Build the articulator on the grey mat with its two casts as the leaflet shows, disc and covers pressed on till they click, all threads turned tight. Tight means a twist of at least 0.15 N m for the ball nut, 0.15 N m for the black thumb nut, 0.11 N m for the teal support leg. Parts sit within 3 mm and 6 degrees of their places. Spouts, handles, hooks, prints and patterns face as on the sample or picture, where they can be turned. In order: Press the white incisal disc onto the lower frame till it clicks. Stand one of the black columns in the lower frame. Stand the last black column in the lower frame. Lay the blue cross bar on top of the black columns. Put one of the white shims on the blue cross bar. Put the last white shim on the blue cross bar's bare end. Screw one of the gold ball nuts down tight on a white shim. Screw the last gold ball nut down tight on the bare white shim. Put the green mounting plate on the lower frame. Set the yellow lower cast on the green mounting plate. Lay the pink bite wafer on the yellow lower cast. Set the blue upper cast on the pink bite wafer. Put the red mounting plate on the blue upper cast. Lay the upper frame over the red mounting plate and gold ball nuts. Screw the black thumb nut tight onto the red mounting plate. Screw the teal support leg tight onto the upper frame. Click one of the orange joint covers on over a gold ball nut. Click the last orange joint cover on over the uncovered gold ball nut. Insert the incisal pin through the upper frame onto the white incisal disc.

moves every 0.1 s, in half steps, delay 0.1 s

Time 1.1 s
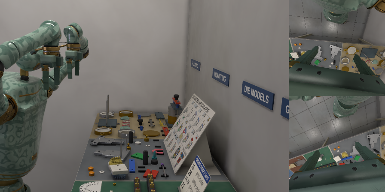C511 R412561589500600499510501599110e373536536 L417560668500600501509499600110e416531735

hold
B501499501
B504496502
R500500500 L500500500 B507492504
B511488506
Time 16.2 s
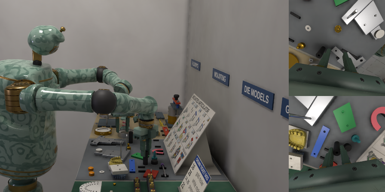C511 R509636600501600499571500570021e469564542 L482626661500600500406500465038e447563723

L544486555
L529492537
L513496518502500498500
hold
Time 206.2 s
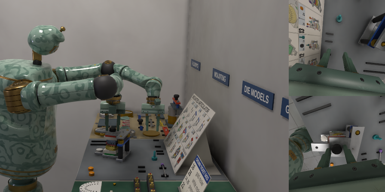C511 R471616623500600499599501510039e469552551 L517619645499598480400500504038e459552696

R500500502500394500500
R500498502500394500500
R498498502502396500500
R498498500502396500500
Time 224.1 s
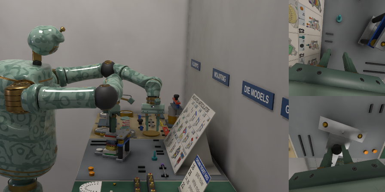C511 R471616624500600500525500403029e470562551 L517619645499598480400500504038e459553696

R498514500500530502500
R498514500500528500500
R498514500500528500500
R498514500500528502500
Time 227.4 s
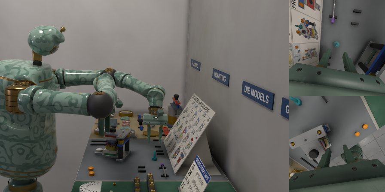C511 R463615603501600500459500409038e466566531 L519626617499598481400500504038e463560671

R472564429500504500500 L500502490500500500500
R472562431498504500500
R474558435498504500500 L500498500
R480544451
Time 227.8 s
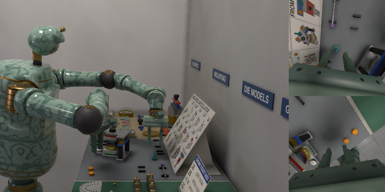C511 R457629587501600500456500410035e458574515 L519627613499598480400500505038e463562667

R485528467
R493514484
hold
hold
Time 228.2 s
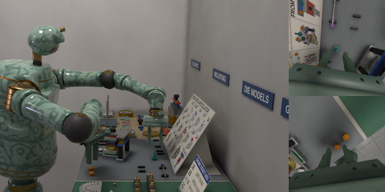C511 R454636579501600500455500411035e452578507 L520627613499598480400500505038e463562667

hold
L500516500
L500532500500498498500
L498544500
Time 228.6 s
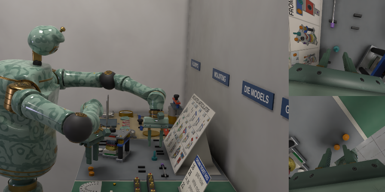C511 R454636579501600499455500411035e452578507 L520629613499598480400500504038e463563666

L498548500
L498548500
L498544500
L500534500
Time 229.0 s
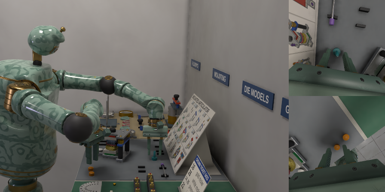C511 R454636579501600499455500411035e453578507 L520640613500598480400500504038e462569666

L500520502
L500508502
L498502500
hold
L498502500500500500475
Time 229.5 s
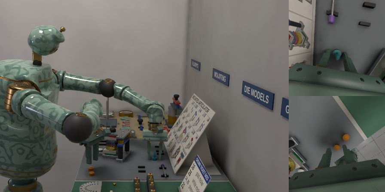C511 R454636579501600499455500411035e453578507 L520643614500598480400501504038e462572664

hold
hold
hold
hold
hold
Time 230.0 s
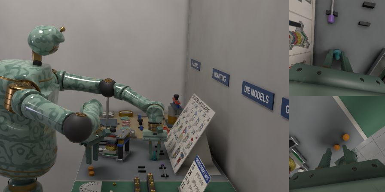C511 R454636579501600499455500411035e453578507 L520643614500598480400501504023e462572664

L498482500
L492460502
L476434505500502500500
R498498500 L458418507
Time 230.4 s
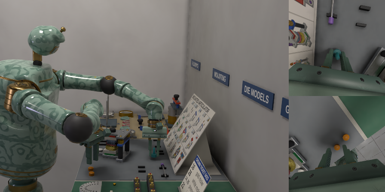C511 R454636579500600499455500411035e453578507 L518638614500598480400501504023e463569667

L448410508500502502500
L442410510500504502500
L432416514
L421428515500502502500
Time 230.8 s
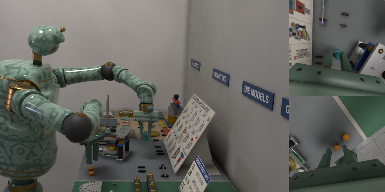C511 R454636579500600499455500411035e452578507 L507619616500598481400501506023e462553680

L411446517500502502500
L409470517500504502500
L428490514
L452500508e493488520
